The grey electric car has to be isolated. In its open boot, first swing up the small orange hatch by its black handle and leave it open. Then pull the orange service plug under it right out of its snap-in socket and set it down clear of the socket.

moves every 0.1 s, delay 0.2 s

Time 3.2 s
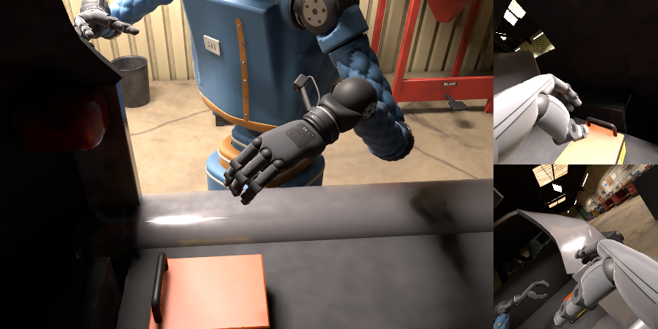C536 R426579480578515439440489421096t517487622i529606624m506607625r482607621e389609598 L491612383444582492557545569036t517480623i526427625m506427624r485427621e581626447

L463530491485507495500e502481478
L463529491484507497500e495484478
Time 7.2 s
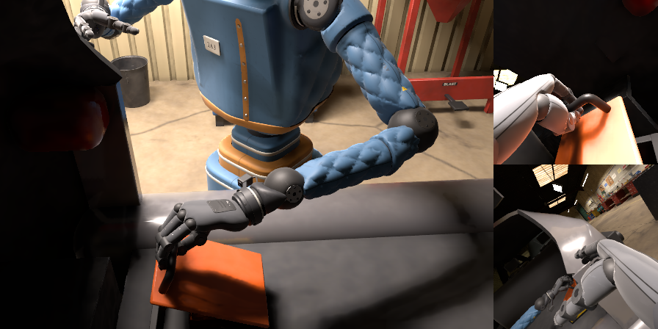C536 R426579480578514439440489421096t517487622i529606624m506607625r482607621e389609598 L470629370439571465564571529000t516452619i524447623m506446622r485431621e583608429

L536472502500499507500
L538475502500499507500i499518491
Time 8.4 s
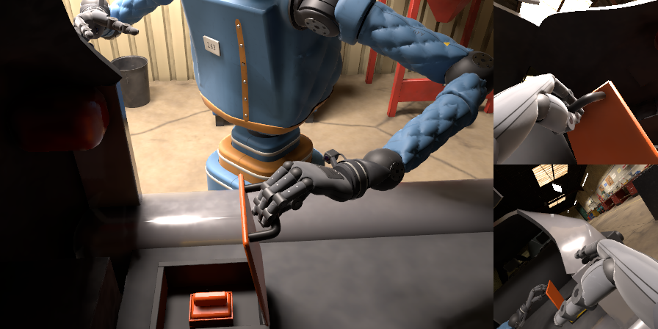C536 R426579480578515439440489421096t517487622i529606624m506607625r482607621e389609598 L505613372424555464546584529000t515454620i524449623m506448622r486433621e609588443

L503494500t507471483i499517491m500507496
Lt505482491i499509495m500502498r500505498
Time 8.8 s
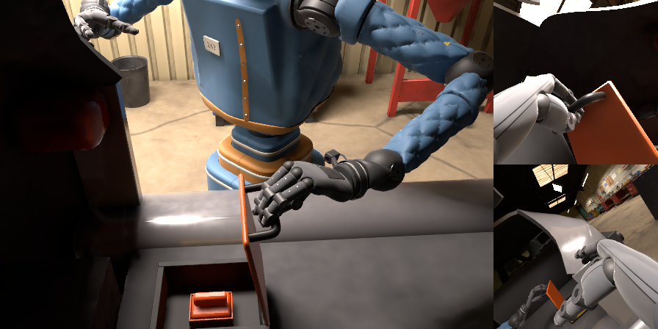C536 R426579480578515439440489421096t517487622i529606624m506607625r482607621e389609597 L505613372424554464546584529000t515454620i524449623m506448623r486433621e609588443

Lt501518503i501488502m500489502
Lt501515502r500502499
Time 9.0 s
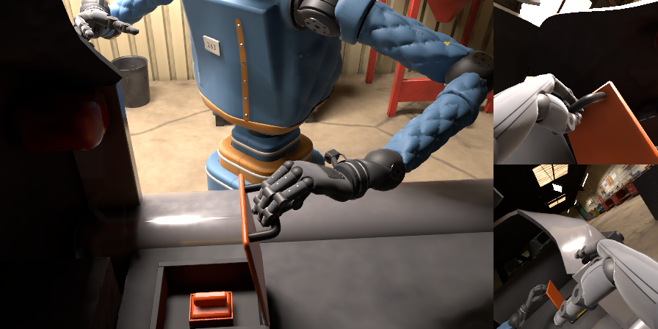C536 R426579480578515439440489421096t517487622i529606624m506607625r482607621e389609597 L505611372424554464546584529001t516461622i524444623m506442623r486433621e609588443

Lt500507501
L501501500t500501500r500503500
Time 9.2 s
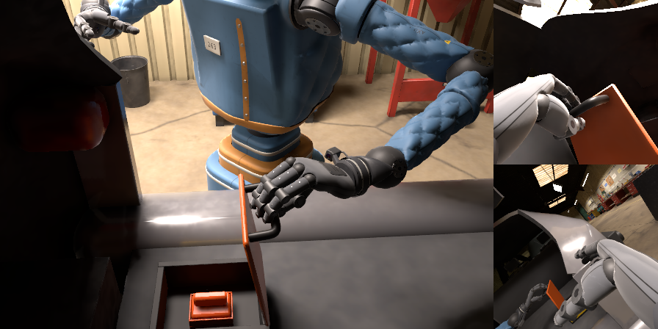C536 R426579480578515439440489421096t517487622i529606624m506607625r482607621e389609597 L506611372424554463546584529019t517472623i525436625m506436625r486432621e610588444

L503498501501499500500t500501500i500497500m500496500r500501500
L509491503502497500500t500503500i500495500m500495500r500498499
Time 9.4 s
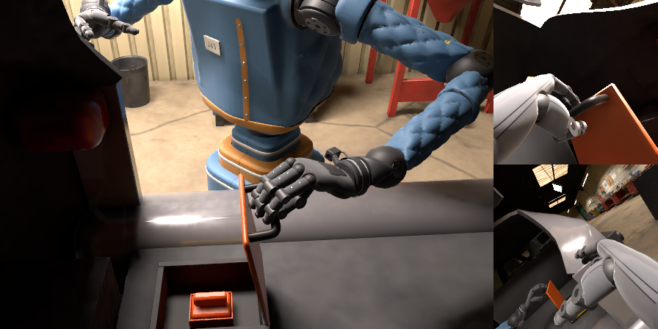C536 R426579480578514439440489421096t517487622i529606624m506607625r482607621e389609597 L505611372424554463546584529022t517474624i525435625m506435625r486432621e610588443

L514482504505494501500
L514472503508490502500t500502500
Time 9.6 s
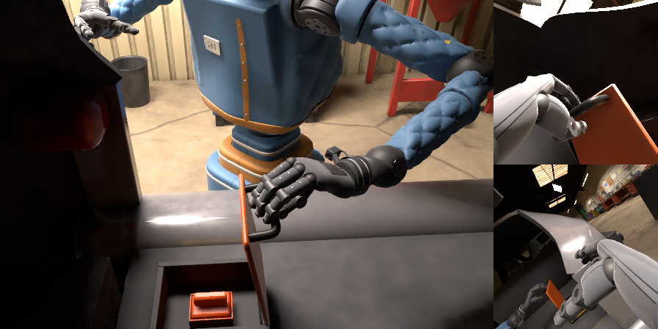C536 R426579480578514439440489421096t517487622i529606624m506607625r482607621e389609598 L508609372426555462545583533027t517475623i525432625m506431625r485431621e611588445

L509467500511488502500r500499500
L500470498512487501500
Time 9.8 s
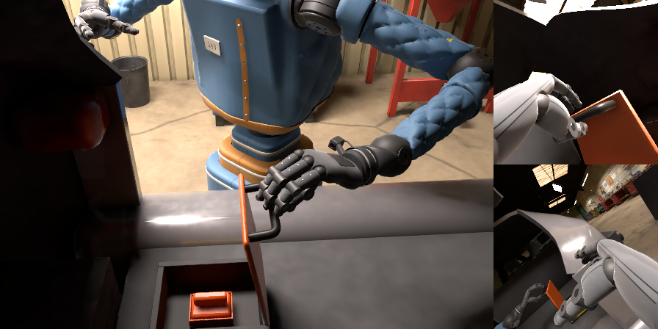C536 R426579480578515439440489421096t517487622i529606624m506607625r482607621e389609598 L510605372427556461542582539030t517477624i526431625m506430625r485430620e613589450

L492477497512487501500
L485484497512487500500e473540489
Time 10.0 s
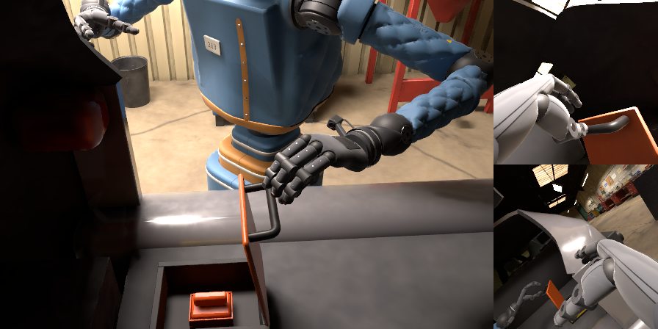C536 R426579480578515439440489421096t517487622i529606624m506607625r482607621e389609598 L511598372431559459537578551030t517477623i526430625m506430625r485430620e612595452

L479490497513487498500e470528478
L474495497513488497500e468516469
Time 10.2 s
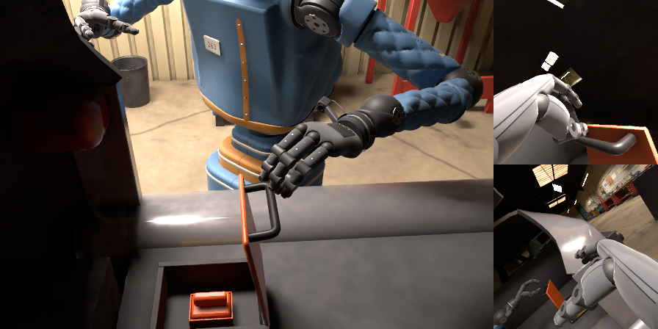C536 R426579480578515439440489421096t517487622i529606624m506607625r482607621e389609597 L507595371434563458531573561030t517477623i526430625m506430625r485430620e606604451

L470500497512488495500e467505463
L468507498512489494500e466498462
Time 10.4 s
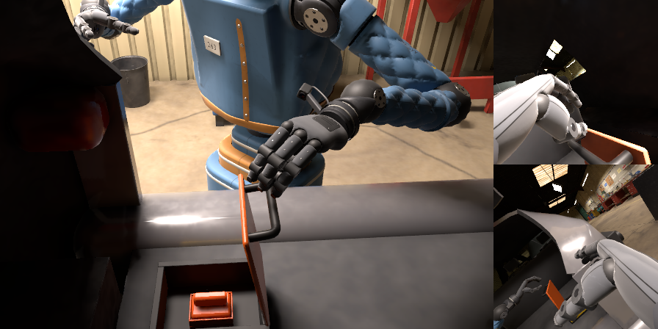C536 R426579480578515439440489421096t517487622i529606624m506607625r482607621e389609597 L502595370440569459527566571030t517477623i526430625m506430625r485430620e600608444

L467512498512489493500e463497463
L468518499511490491500e456503468
